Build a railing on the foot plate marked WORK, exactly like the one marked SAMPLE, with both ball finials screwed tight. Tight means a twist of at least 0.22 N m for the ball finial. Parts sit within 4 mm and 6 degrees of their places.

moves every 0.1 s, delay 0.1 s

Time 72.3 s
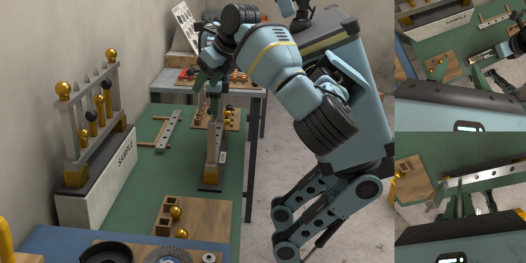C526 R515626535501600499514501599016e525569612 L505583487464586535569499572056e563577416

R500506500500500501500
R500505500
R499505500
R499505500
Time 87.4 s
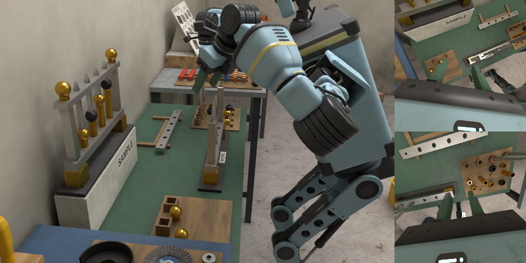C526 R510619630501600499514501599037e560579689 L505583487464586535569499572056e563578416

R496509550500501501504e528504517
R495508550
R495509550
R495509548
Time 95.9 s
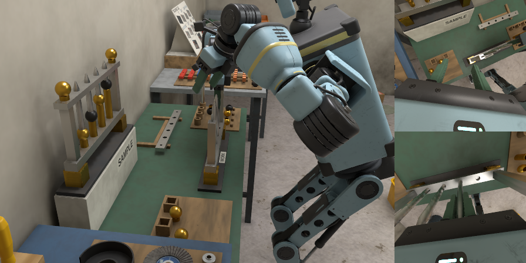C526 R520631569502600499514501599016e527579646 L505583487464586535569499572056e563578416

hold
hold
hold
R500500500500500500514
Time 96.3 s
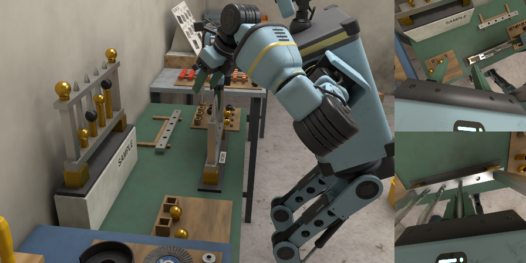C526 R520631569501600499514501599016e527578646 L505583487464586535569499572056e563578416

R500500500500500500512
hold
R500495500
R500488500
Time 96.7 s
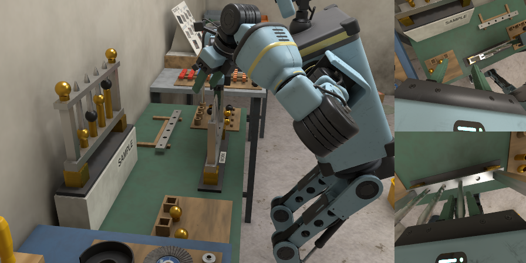C526 R520631569501600499514501599028e527578646 L505583487464586535569499572056e563578416

R500477500
R500466500
R501464500
R501470500
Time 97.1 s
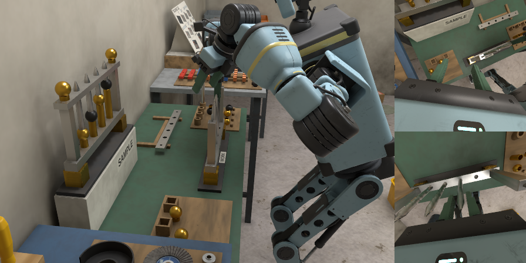C526 R520619569501600499514501599028e528572646 L505583487464586535569499572056e563578416

R500475503
R499477507500500499505
R498484519
R497494534
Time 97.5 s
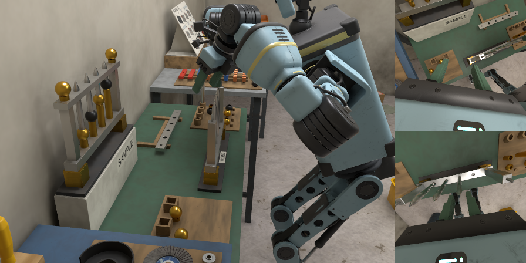C526 R519608571502600498514501599033e530567648 L505583487464586535569499572056e563578416

R495502545e516504538
R495507550501500500500
R495509550
R495509550
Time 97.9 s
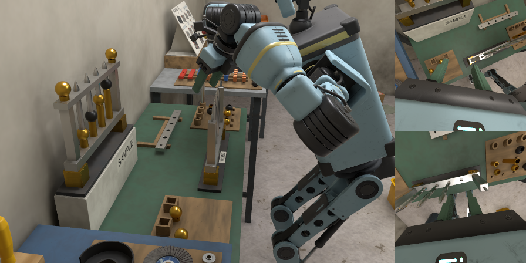C526 R517609591502600499514501599033e538571666 L505583487464586535569499572056e563578416

R495508550
R496508550500501500505
R496509550
R496509550501500500503e532507530
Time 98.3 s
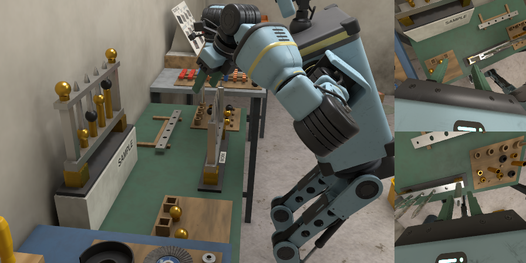C526 R515613613501600499515501599038e551577682 L505583487464586535569499572056e563578416

R495509550
R495508550
R495508550
R495508550500500500503
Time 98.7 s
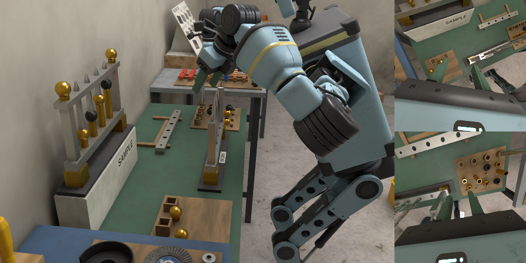C526 R513618638501600499514501599036e564580692 L505583487464586535569499572056e563578416

R495509550
R495509550
R495509549e523501510
R495508549e520501508
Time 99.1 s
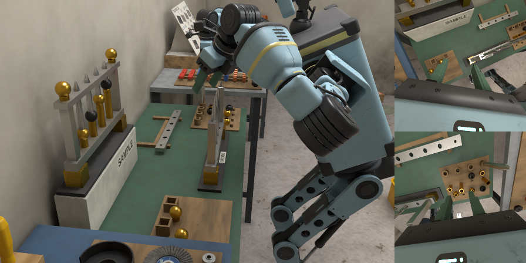C526 R511621657501600499514501599039e576583698 L505583487464586535569499572056e563578416

R495508549e516504506
R496509548501500500503e514504505
R496506539
R497504526
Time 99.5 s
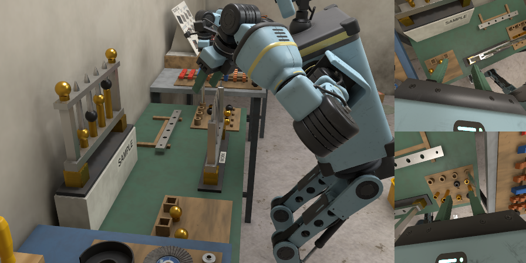C526 R509625679501600500514500599042e581584700 L505583487464586535569499572056e563578416

R498502514
R500501505
hold
R500500500
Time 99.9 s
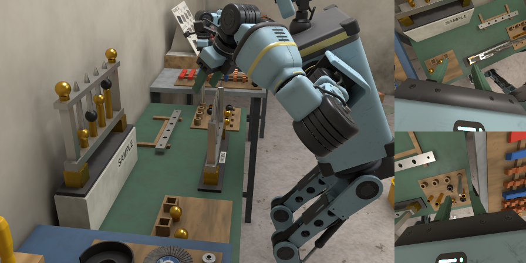C526 R508626684501600500514500599042e582585700 L505583487464586535569499572056e563578416

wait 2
R500502499
R499508499
R499515500499500500500
R499522500
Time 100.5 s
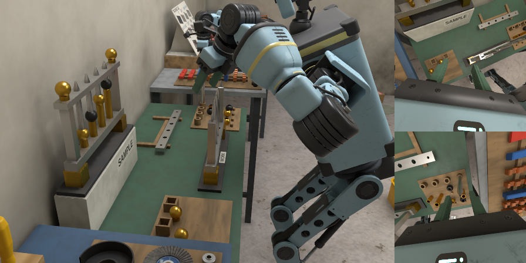C526 R508628684501600500514500599042e582586700 L505583487464586535569499572056e563578416

R499527500499500501500
R499528500
R499526500
R500522500
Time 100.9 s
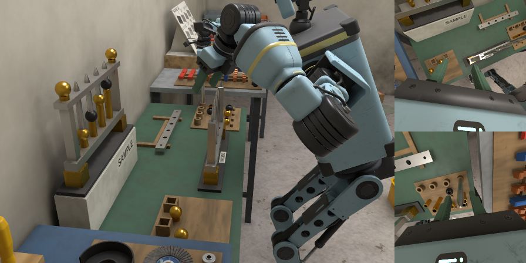C526 R508640684500600499514501599042e583589700 L505583487464586535569499572056e563578416

R500518500
R500510500
hold
hold
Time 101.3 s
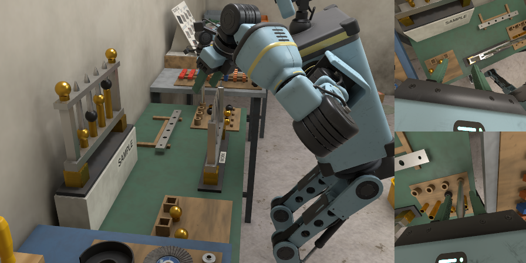C526 R508646684500600499514501599042e583590700 L505583487464586535569499572056e563578416

R500500499500500500460
R500500500500500500460
R500500500500500500464
hold
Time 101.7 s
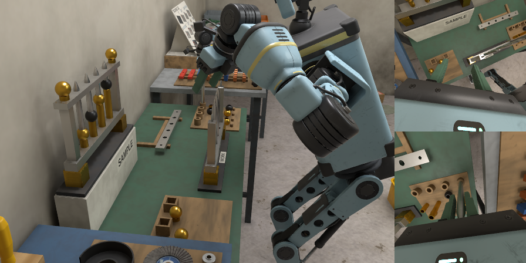C526 R508646684500600499514501599016e583590700 L505583487464586535569499572056e563578416

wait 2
R500499500
R500492500
R500483500
R500472500e499490500
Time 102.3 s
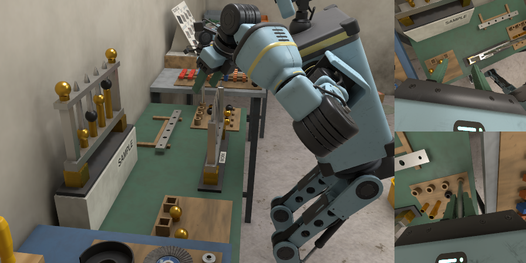C526 R508644684500600499514501599016e583590701 L505583487464586535569499572056e563578416

R500465498e497488499
R500468490e494490498
R499477479
R497487465
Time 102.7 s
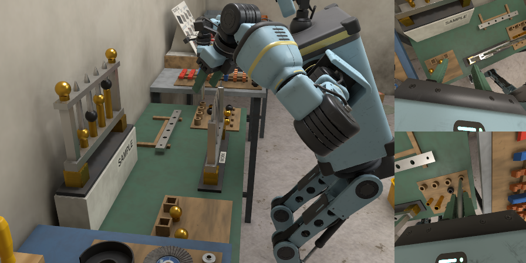C526 R508630681500600499514501599016e581585700 L505583487464586535569499572056e563577416

R496493454
R496496448
R497496447e474496489
R497496448e472495487
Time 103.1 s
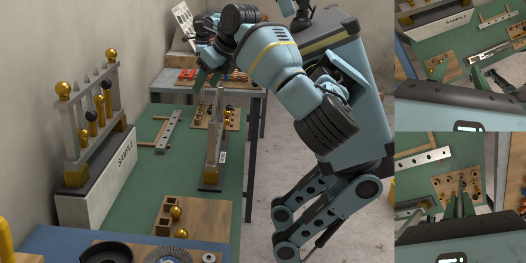C526 R506627657500600499514501599016e572585696 L505583487464586535569499572056e563577416

R497496448500500500500e471496485
R498496448e469496482
R500496448e471496481
R503497448e471496479
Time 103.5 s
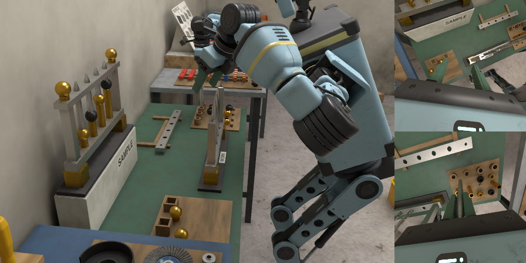C526 R505625634501600499514501599016e559583689 L505583487464587535569499572056e563578416

R506496448
R509498449
R511496450
R515496450
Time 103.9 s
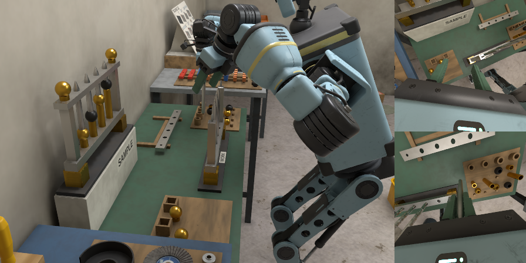C526 R508624614501600499514501599016e546582678 L505583487464587535569499572056e563577416

R518496451e476493472
R520497454500500499500e478491471
R521498458
R518498468
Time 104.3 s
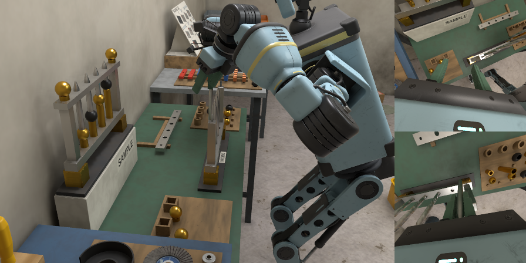C526 R517623593502600499515500599016e536578665 L505583487464586535569500572056e563577416

R512499480
R506499491
hold
hold
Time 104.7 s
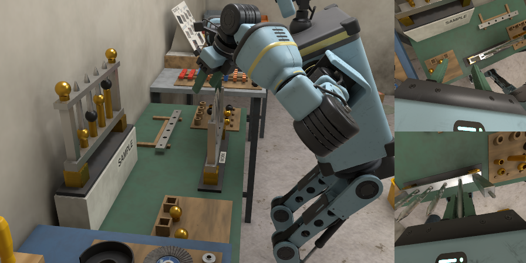C526 R521622586502600499515501599016e534578661 L505583487464586535569499572056e563577416

hold
R500501500
R500503500
R501505499
R501505499
